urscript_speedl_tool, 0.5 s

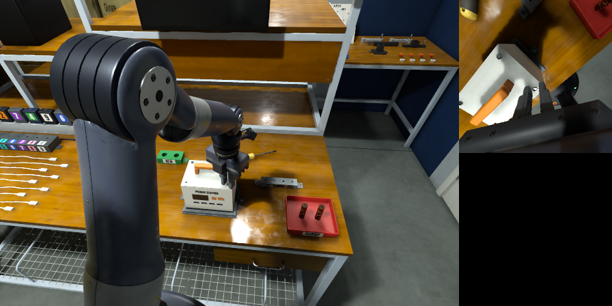R -19 561 474, 0 100 -2, 82 -1 -58, 16. Base. Camera 710, -2 68 73, 100 3 0

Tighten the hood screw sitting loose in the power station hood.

speedl(in_tool([-0.001, 0.000, -0.001, 0.00, 0.00, 0.03]), a=5)
rq_move(255)
set_base([0.000, 0.000, 0.000])
